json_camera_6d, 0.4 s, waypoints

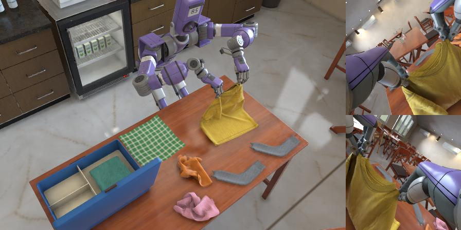R 249 -115 1713, 26 75 61, 81 17 -56, 0, tips 14 42 125, 22 52 126, 5 46 124, -13 47 122. L 379 -189 1779, 7 86 51, -28 -47 84, 0, tips 15 -41 125, 21 -53 126, 3 -49 125, -13 -47 121. Base. Camera 1486, 3 -64 -77
{"right": {"position": [0.249, -0.115, 1.713], "rotation": [0.524, -0.641, 0.562, 0.811, 0.174, -0.558], "gripper": 0.000, "thumb": [0.014, 0.042, 0.125], "index": [0.022, 0.052, 0.126], "middle": [0.005, 0.046, 0.124], "ring": [-0.013, 0.047, 0.122]}, "left": {"position": [0.379, -0.189, 1.779], "rotation": [-0.959, 0.195, -0.206, -0.276, -0.475, 0.836], "gripper": 0.000, "thumb": [0.015, -0.041, 0.125], "index": [0.021, -0.053, 0.126], "middle": [0.003, -0.049, 0.125], "ring": [-0.013, -0.047, 0.121]}, "base": [0.000, 0.000, 0.000]}

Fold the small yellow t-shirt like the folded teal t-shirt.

{"right": {"position": [0.279, -0.114, 1.653], "rotation": [0.536, -0.633, 0.559, 0.771, 0.097, -0.629], "gripper": 0.000, "thumb": [0.019, 0.075, 0.107], "index": [0.019, 0.029, 0.115], "middle": [0.005, 0.038, 0.120], "ring": [-0.013, 0.047, 0.122]}, "left": {"position": [0.409, -0.189, 1.719], "rotation": [-0.955, 0.207, -0.213, -0.278, -0.373, 0.885], "gripper": 0.000, "thumb": [0.019, -0.077, 0.108], "index": [0.019, -0.030, 0.116], "middle": [0.005, -0.040, 0.120], "ring": [-0.013, -0.047, 0.122]}, "base": [0.000, 0.000, 0.000]}
